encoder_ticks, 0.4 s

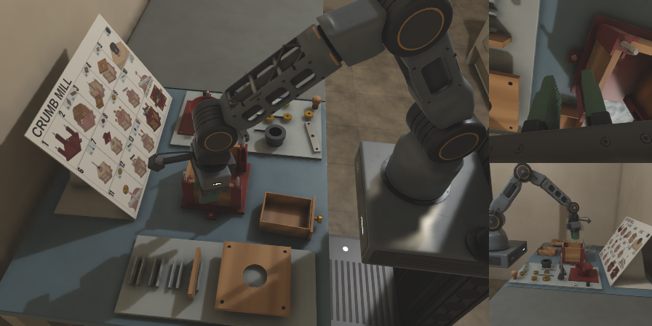R joints -18 27 101 -3 44 -7, 524 143 119, 13 1 -99, 44 -90 5, 26. Torso joints 520. Base. Camera 398 614 782, 7 -64 -77, -99 -12 2
1845,2357,3199,2015,2553,1974,26,520,0,0,2048

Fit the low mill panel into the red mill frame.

1783,2432,3103,2030,2620,1630,26,520,0,0,2048
